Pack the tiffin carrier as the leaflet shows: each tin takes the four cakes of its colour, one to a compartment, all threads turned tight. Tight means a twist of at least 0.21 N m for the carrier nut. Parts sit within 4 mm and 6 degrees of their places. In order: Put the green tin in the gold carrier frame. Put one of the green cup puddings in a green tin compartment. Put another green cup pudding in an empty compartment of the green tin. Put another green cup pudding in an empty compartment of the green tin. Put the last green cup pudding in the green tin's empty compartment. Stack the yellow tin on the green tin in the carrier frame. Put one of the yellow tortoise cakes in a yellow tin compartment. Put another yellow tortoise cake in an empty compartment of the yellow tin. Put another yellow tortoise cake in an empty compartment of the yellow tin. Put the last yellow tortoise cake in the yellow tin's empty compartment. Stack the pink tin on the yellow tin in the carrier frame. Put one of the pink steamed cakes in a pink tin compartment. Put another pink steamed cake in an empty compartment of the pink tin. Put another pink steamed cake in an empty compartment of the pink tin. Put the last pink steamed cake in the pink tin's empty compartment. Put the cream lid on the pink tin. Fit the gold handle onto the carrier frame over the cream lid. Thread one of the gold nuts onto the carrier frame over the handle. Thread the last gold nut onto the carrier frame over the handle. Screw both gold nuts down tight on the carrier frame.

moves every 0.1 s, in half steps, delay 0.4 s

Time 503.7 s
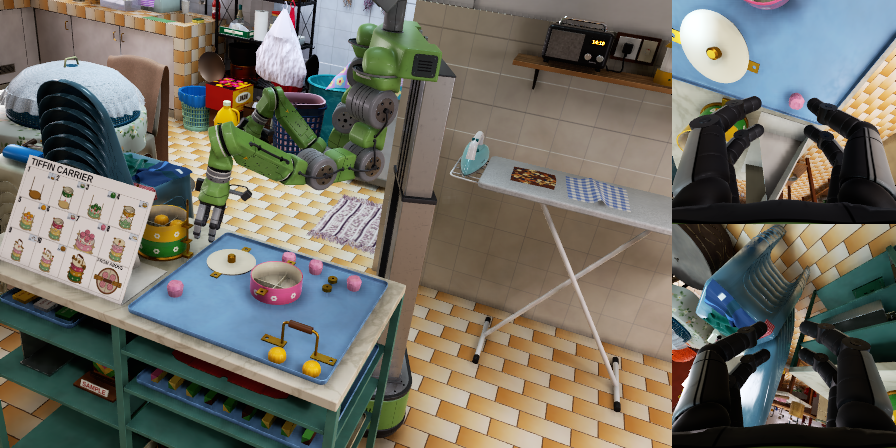C528 R429709772448585508540533414035t518474647i518525646m482525646r482474646e521704759 L440696584485599500501500400050t518533646i518467646m482468646r482533647e504663630

L579528401498448499500
L579530401498448499500
L577530401498448499500
L577530401498448499500
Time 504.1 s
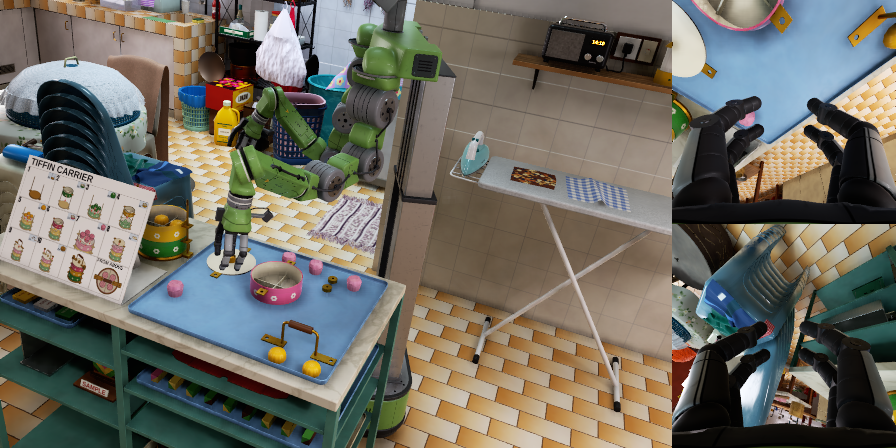C528 R429709772448585508540533414035t518474647i518525646m482525646r482474646e521704759 L457702561486599495539501408050t518533646i518467646m482468646r482533647e510667622

L576534402498448499500
L570542411498452499500
L556548428496462500500
L540552448496472500500
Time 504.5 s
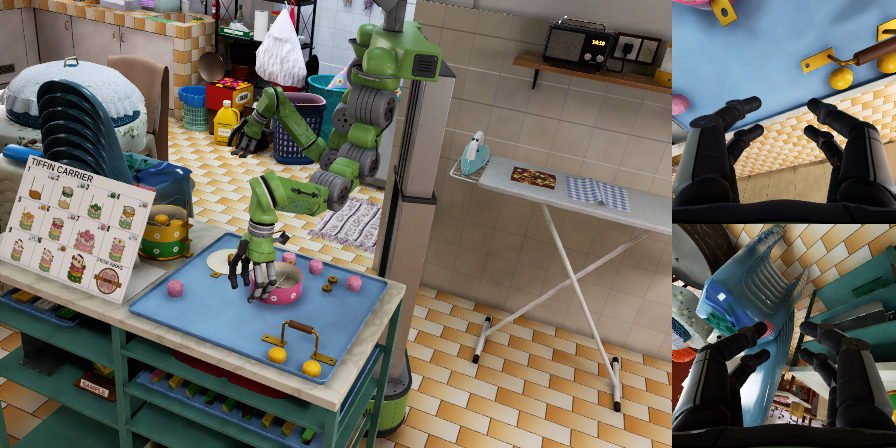C528 R429709772448585508540533414035t518474647i518525646m482525646r482474646e521704759 L473709540490599490571501429050t518533646i518467646m482468646r482533647e514670612

L527544468497482501500
L514530482497490501500
L508516492
L505506498498498499500
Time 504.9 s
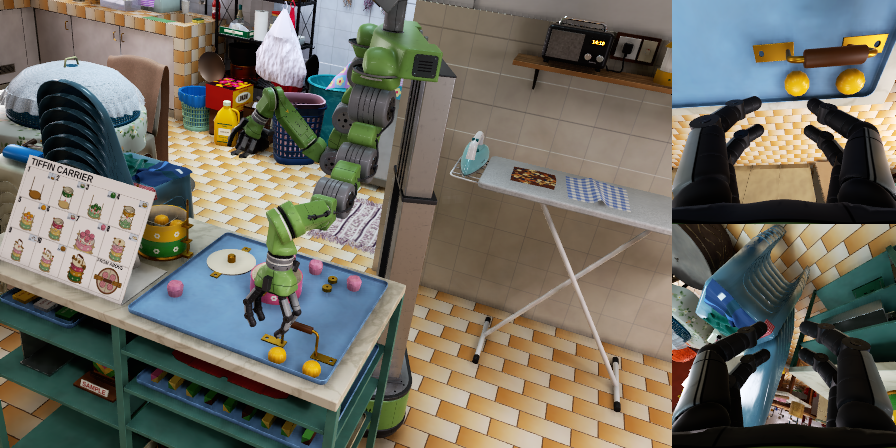C528 R429709772448585508540533414035t518474647i518525646m482525646r482474646e521704759 L487719522494599488589500455050t518533646i518467646m482468646r482533647e518670601

hold
hold
hold
hold
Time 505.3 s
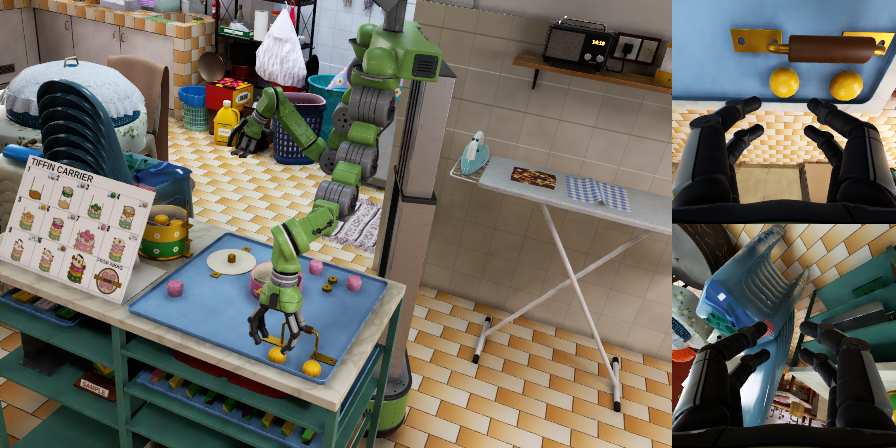C528 R429709772448585508540533414035t518474647i518525646m482525646r482474646e521704759 L490725518495599487592500462050t518533646i518467646m482468646r482533647e519670599

L502498501
hold
hold
L501498503
hold
hold
L500498504
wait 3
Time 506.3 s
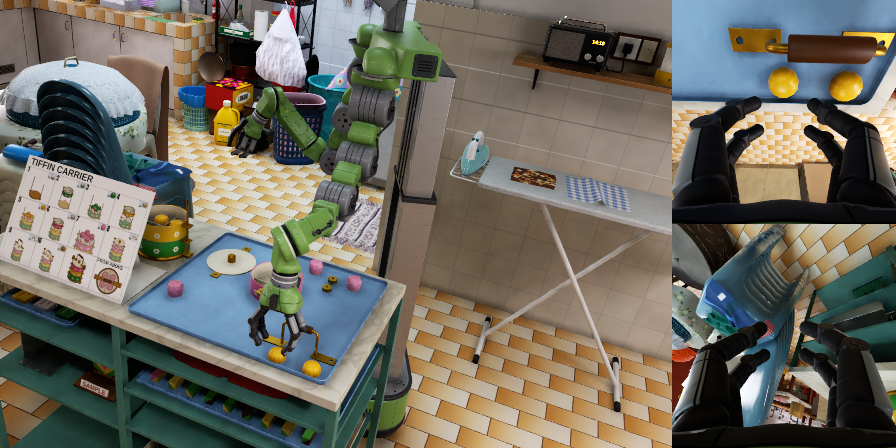C528 R429709772448585508540533414035t518474647i518525646m482525646r482474646e521704759 L490725518495599486593500462050t518533646i518467646m482468646r482533647e519670599

L501506503
L501518503
L500534504499500502500
L501544503
L503540503
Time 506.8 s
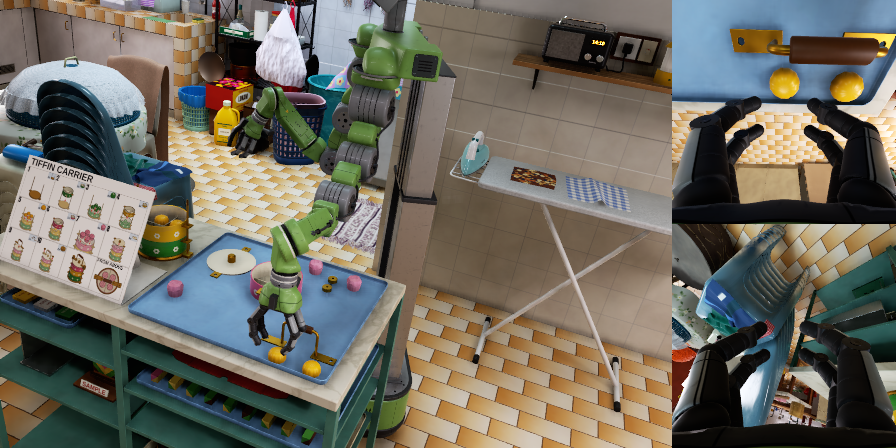C528 R429709772448585508540533414035t518474647i518525646m482525646r482474646e521704759 L490725518495599486593500462050t518533646i518467646m482468646r482533647e519671599

L503526503t500497500i500503500m500502500r500497500
L501512503t500492500i500508500m500508500r500492500
L501506503t500488500i500512500m500511500r500488500
Lt500488500i500512500m500511500r500488500
